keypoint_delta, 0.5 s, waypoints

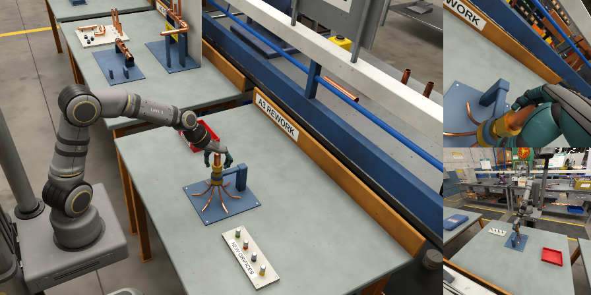R 9 861 977, -2 100 1, 100 2 3, 44, tips 13 11 105, 20 68 105, 6 67 106. Base. Camera 1024, 2 63 78, 100 -3 0

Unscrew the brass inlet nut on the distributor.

R500499500540502563467500434t500500500i500500500m500501500 B500500500
